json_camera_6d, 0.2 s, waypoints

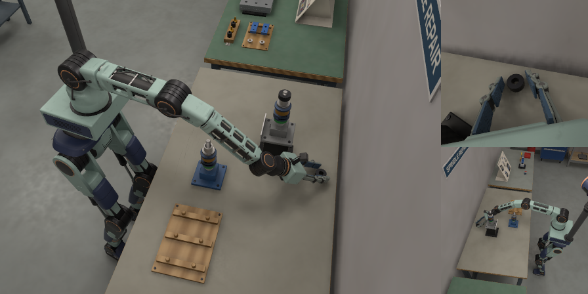R 361 91 1450, 81 13 58, 32 72 -61, 54. Base. Camera 2061, 0 -64 -77
{"arm": {"position": [0.361, 0.091, 1.450], "rotation": [0.497, -0.679, -0.541, 0.323, 0.723, -0.611], "gripper": 0.054}, "base": [0.000, 0.000, 0.000]}

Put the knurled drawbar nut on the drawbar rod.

{"arm": {"position": [0.360, 0.094, 1.451], "rotation": [0.497, -0.679, -0.541, 0.323, 0.723, -0.611], "gripper": 0.014}, "base": [0.000, 0.000, 0.000]}
